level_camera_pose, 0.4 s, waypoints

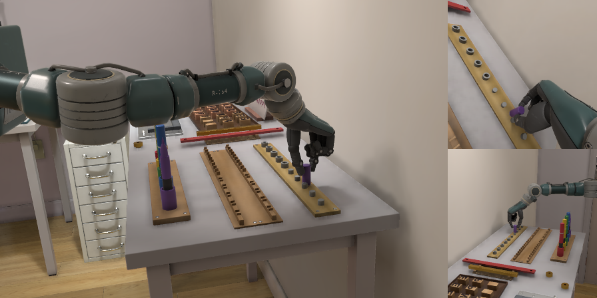R 151 328 893, 0 100 -1, 81 0 58, 7, tips 15 31 124, 15 61 126, 7 43 74, -9 40 65, -21 39 60. Base. Camera 1177, -2 30 95, 100 7 0
R538582473500600499581500558007t500500500i500500500m500500500r500500500l500500500 B500500500

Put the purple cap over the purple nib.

R538582473500600499581500558000t501510497i501489496m500500497r500500497l501500497
